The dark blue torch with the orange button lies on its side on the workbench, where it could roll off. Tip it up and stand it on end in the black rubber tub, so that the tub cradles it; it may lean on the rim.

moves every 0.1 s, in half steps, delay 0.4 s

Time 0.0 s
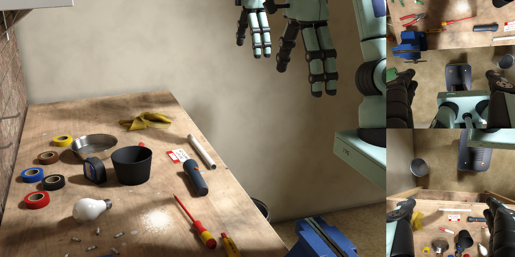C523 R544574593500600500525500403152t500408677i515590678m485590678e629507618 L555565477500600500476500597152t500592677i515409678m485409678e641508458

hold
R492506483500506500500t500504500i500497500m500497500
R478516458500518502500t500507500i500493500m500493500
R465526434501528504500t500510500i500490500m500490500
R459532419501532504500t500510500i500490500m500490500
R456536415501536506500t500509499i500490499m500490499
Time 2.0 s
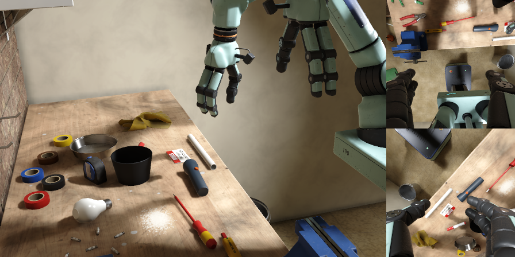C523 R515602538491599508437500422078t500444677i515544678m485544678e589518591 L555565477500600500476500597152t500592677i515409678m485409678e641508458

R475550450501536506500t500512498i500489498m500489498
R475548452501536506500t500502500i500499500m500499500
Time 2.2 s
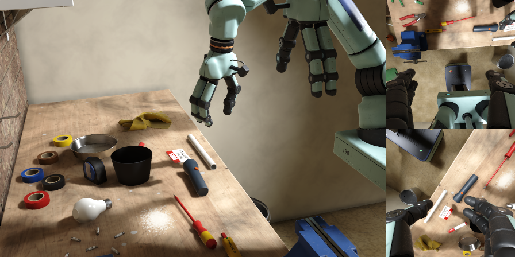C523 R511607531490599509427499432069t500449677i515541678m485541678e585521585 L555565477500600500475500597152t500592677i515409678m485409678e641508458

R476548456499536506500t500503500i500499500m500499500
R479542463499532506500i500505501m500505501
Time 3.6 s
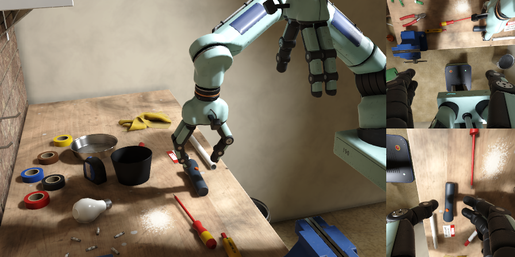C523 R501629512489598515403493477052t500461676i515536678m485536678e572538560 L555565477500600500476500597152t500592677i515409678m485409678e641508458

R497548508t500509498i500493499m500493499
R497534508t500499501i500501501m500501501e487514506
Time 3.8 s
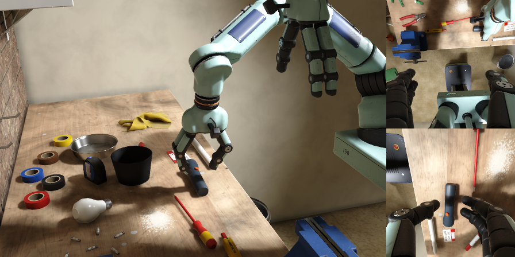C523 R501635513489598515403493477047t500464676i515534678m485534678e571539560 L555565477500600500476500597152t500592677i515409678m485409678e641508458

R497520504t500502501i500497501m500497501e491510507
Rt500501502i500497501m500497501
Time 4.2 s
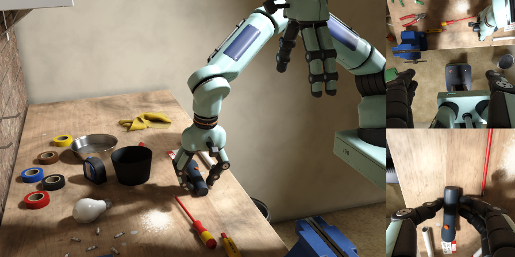C523 R500647515489598515403493477035t500471675i515528677m485528677e567544560 L555565477500600500476500597152t500592677i515409678m485409678e641508458

Rt500504501i500495500m500495500
Rt500499500i500495500m500499500
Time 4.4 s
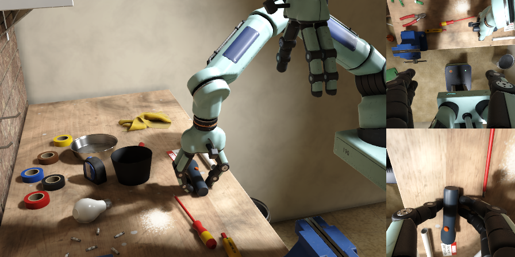C523 R500648515489598515403493477034t500472675i515528678m485528678e566545561 L555565477500600500476500597152t500592677i515409678m485409678e641508458

R498512502t500509497i500493497m500493497
Rt500520492i500485494m500484494
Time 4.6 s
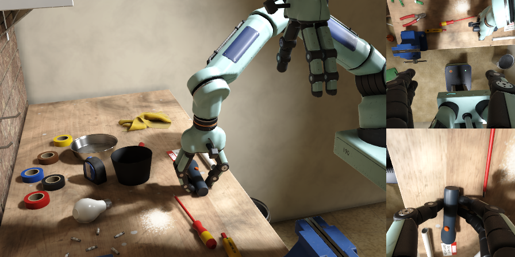C523 R500648515490598515403494477030t500473676i515525678m485525678e566545561 L555565477500600500476500597152t500592677i515409678m485409678e641508458

Rt500531487i500478491m500477491
hold
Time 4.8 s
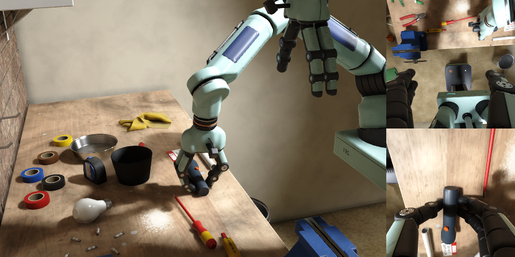C523 R500648515490598515403494477028t500473677i515523679m485524679e566545561 L555565477500600500476500597152t500592677i515409678m485409678e641508458

Rt500529488
hold
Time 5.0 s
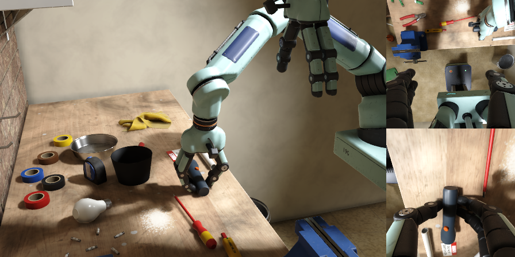C523 R500648515490598515403494477026t500473676i515522678m485522678e566545561 L555565477500600500476500597152t500592677i515409678m485409678e641508458

hold
R496480501497502504500
R493452503493504503500
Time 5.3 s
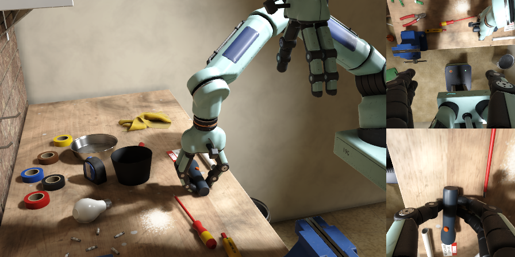C523 R500648515490598515403494477024t500475675i515521677m485522677e566545561 L555565477500600500476500597152t500592677i515409678m485409678e641508458

R493432505483508506500
R495432507473512508500t500526489i500480492m500480492
R490434511469516507500t500527489m500479492
R484436512467516507500t500528488i500479492m500478491
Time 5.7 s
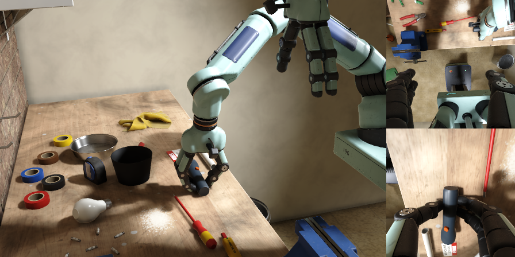C523 R500647515490598515403493477024t500475675i515521677m485522678e566544561 L555565477500600500475500597152t500592677i515409678m485409678e641508458

R480438511464516509500
R480442513464516509500
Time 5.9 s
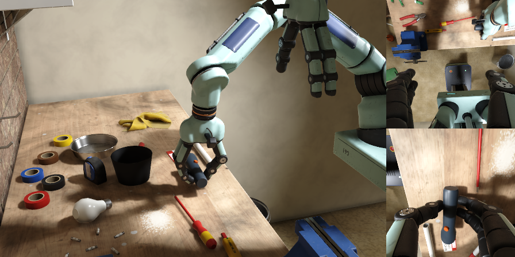C523 R499640515488599509402490480024t500475675i515521677m485522678e568540565 L555565477500600500476500597152t500592677i515409678m485409678e641509458

R476444515466514509500
R473448516467514507500
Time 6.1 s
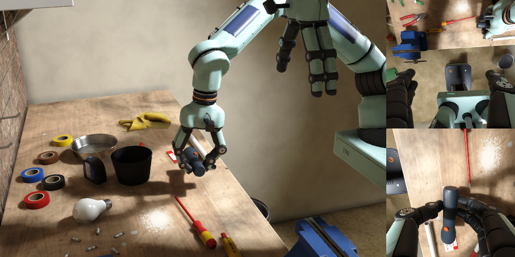C523 R498633516485599499402485487024t500475675i515521677m485522678e571535573 L555565477500600500476500597152t500592677i515409678m485409678e641508458

R469454518465516507500
R467458519464516509500
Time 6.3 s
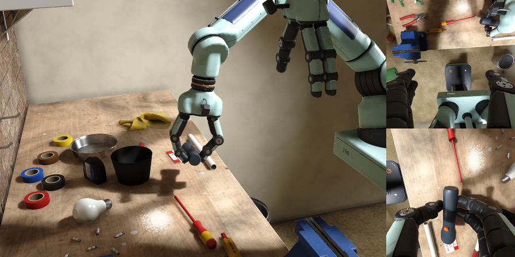C523 R496627517482597487402481495024t500475675i515521677m485522678e573532581 L555565477500600500476500597152t500592677i515409678m485409678e641508458

R467460519466516509500
R465464519466514509500
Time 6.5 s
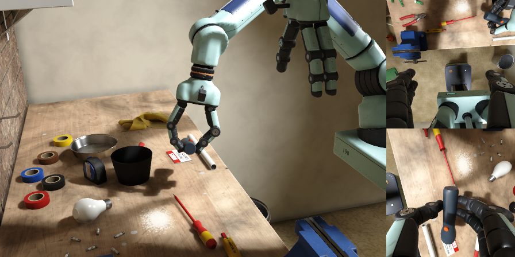C523 R493621518477594476403478503024t500475675i515521677m485522678e575529588 L555565477500600500476500597152t500592677i515409678m485409678e641508458

R463468519464514509500
R461474520464514509500
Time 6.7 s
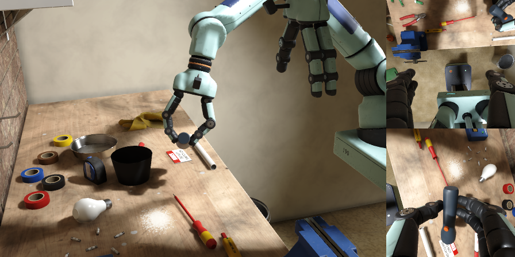C523 R490615519473590465404476512024t500475675i515521677m485522678e577528595 L555565477500600500475500597152t500592677i515409678m485409678e641508458

R460476522464516509500
R461480520467516507500
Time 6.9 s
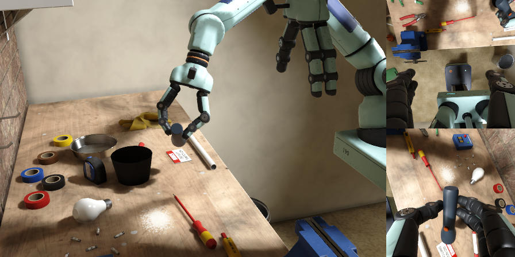C523 R486611521468584456405475521024t500475675i515521677m485522678e578527601 L555565477500600500476500597152t500592677i515409678m485409678e641508458

R459484520467516507500
R459488520464514509500
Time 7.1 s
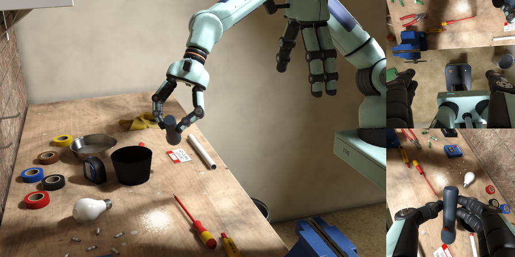C523 R482607523463577448408475529024t500475675i515521677m485522678e579528607 L555565477500600500475500597152t500592677i515409678m485409678e641508458

R458492522464514511500
R456496522464516509500
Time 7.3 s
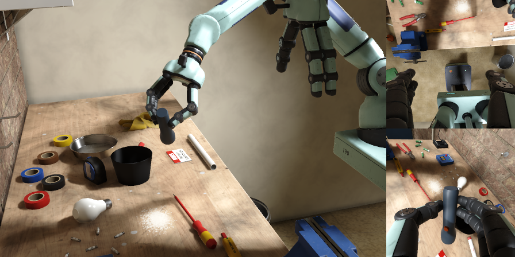C523 R478604525457568441410476538024t500475675i515521677m485522678e578531613 L555565477500600500476500597152t500592677i515409678m485409678e641508458

R459498518464516509500
R459502516464514509500
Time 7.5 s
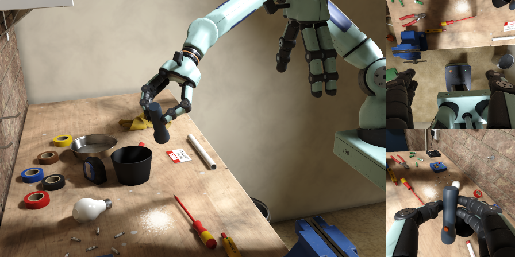C523 R473602527452560436413479546024t500475675i515521677m485522678e577534619 L555565477500600500476500597152t500592677i515409678m485409678e641508458

R461506518466514509500
R463510517468514509500
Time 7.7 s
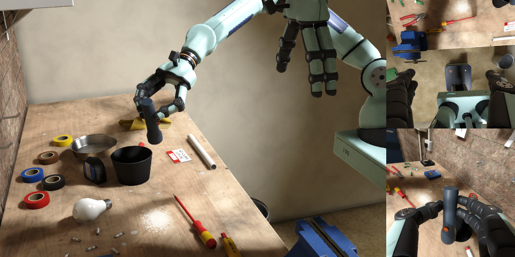C523 R468601529446549431417483553024t500475675i515521677m485522678e575541627 L555565477500600500475500597152t500592677i515409678m485409678e641508458

R472510512475512508500
R478508509479510505500
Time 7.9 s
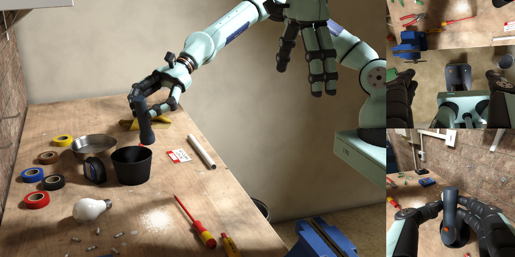C523 R463601531441538429421488560024t500475675i515521677m485522678e572550634 L555565477500600500476500597152t500592677i515409678m485409678e641508458

R489504504487506504500
hold
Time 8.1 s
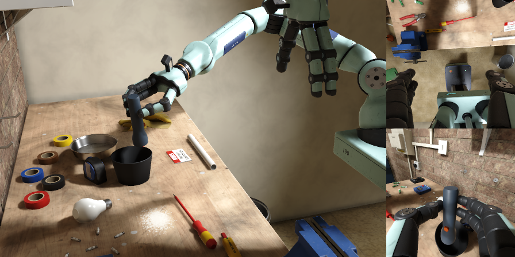C523 R459601533436528428424493565024t500475675i515521677m485522678e569562640 L555565477500600500475500597152t500592677i515409678m485409678e641508458

R500500500
hold
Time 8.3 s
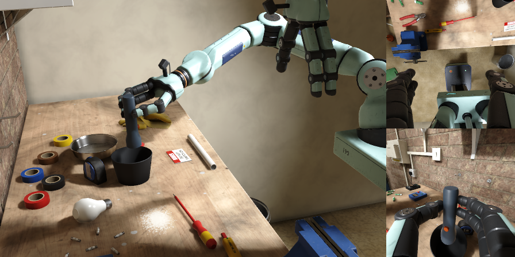C523 R456602535433521429427497568024t500475675i515521677m485522678e567573644 L555565477500600500476500597152t500592677i515409678m485409678e641508458

R500502500
R502524498
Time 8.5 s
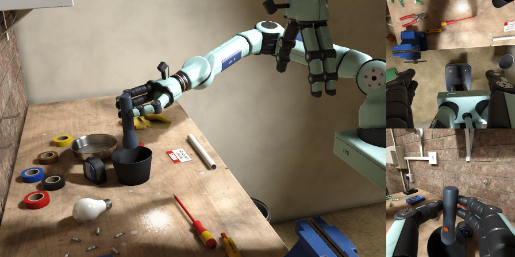C523 R454602536430514430429500571024t500475675i515521677m485522678e566580646 L555565477500600500476500597152t500592677i515409678m485409678e641508458

R502550498500498500500
R502570500
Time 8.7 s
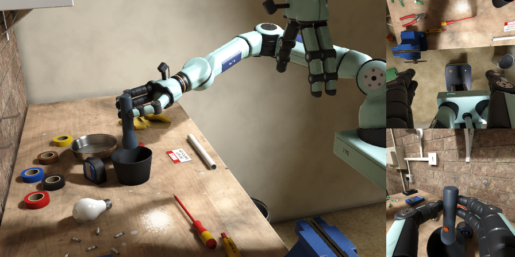C523 R454603536430514430429500571024t500475675i515521677m485522678e566581646 L555565477500600500476500597152t500592677i515409678m485409678e641508458

R500574500
R502568498
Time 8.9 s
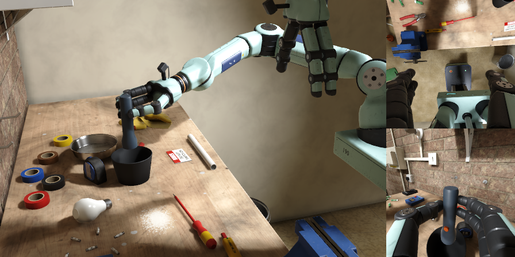C523 R454603536430514430429500571024t500475675i515521677m485522678e565581646 L555565477500600500476500597152t500592677i515409678m485409678e641508458

R502556498
R502540500
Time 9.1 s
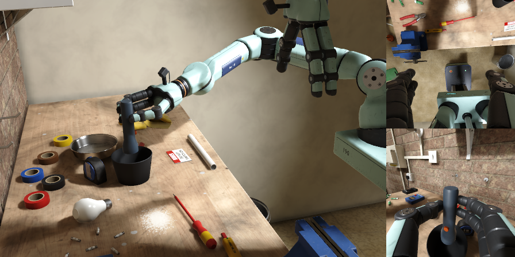C523 R454608536430514430429500570024t500475675i515521677m485522678e565586647 L555565477500600500475500597152t500592677i515409678m485409678e641508458

R500526500
R500516500
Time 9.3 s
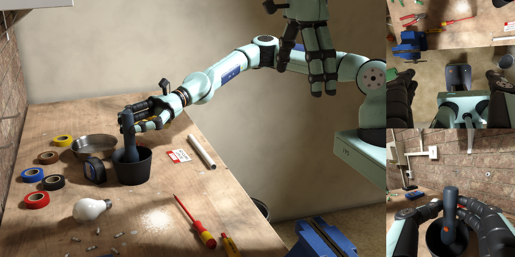C523 R454616536431514429429500570024t500475675i515521677m485522678e564593647 L555565477500600500476500597152t500592677i515409678m485409678e641508458

R500512498
hold
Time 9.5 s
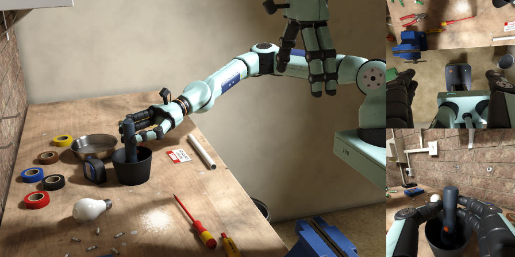C523 R454622536431514429429500570024t500475675i515521677m485522678e564599648 L555565477500600500475500597152t500592677i515409678m485409678e641508458

R502504500
hold
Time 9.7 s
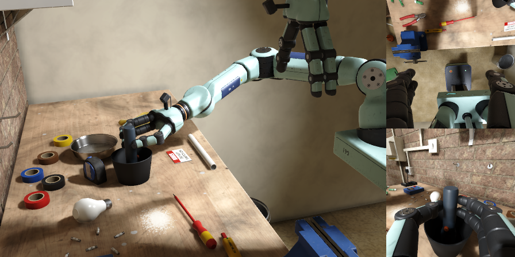C523 R454625536430514429429500570024t500475675i515521677m485522678e564602648 L555565477500600500476500597152t500592677i515409678m485409678e641508458

hold
R500500500
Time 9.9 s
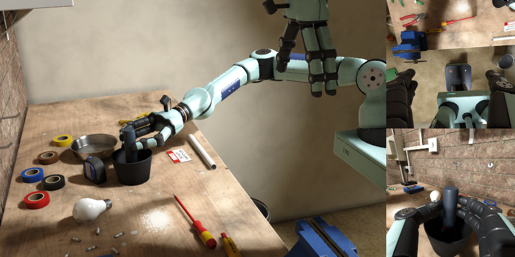C523 R454627536430514429429500570024t500475675i515521677m485522677e564604647 L555565477500600500476500597152t500592677i515409678m485409678e641508458

hold
hold
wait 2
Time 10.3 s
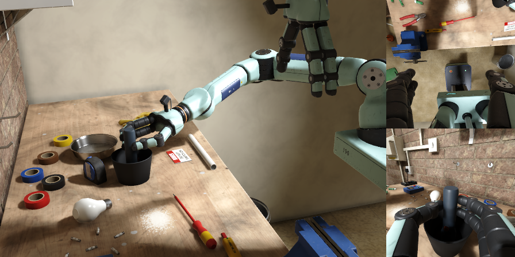C523 R454627536430514429429500570024t500475675i515521677m485522678e564604648 L555565477500600500476500597152t500592677i515409678m485409678e641508458

hold
hold
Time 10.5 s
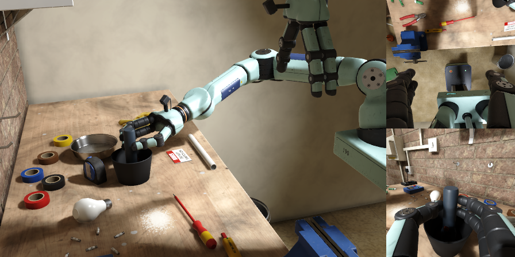C523 R454627536431514429429500570024t500475675i515521677m485522678e564604647 L555565477500600500476500597152t500592677i515409678m485409678e641508458

hold
Rt500527489i500480492m500479492
Rt500513496i500490497m500490497
R500502500500498500500t500499500i500499500m500499500
Ri500501500m500501500
hold
Rt500500499i500501500m500501500
R502500500t500499500i500501500m500501500
